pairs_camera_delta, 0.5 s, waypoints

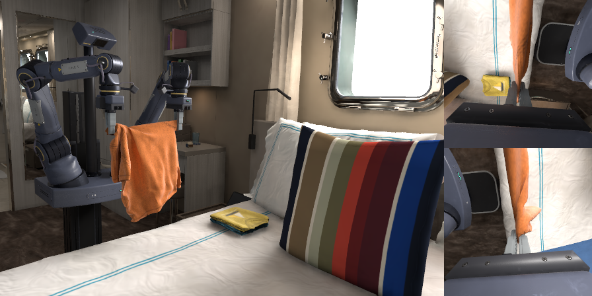R -385 -60 1144, -3 99 15, 70 13 -70, 4. L -177 -85 1344, -4 99 15, -70 -13 70, 5. Base. Camera 548, 3 -99 -15

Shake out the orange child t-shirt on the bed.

R: position x=+23 y=-66 z=-30 rotation rx=-0.2 ry=+0.1 rz=+0.1 grip=+2 | L: position x=+19 y=-65 z=-34 rotation rx=+0.1 ry=-0.1 rz=-0.1 grip=-4 | base forward=+0 left=+0 turn_left=+0.0
